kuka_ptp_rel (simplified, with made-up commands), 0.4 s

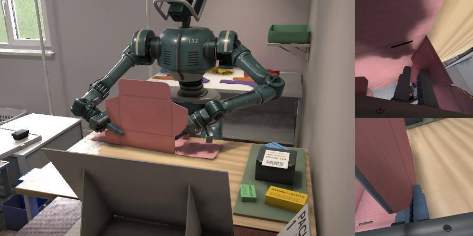R joints 40 33 -34 73 -73 73 -75, 541 -126 61, 8 91 -41, 100 -9 -1, 2. L joints 58 46 -75 93 103 -34 -87, 528 73 46, 29 -78 -55, 82 -9 56, 13. Torso joints 299. Base. Camera 1736 483 594, -90 -28 -34, -29 96 -2

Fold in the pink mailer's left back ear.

R: GRIP(0.1)
L: PTP_REL {A1 8.58, A2 6.77, A3 0.06, A4 4.57, A5 3.26, A6 -16.03, A7 14.11}
L: GRIP(12.7)
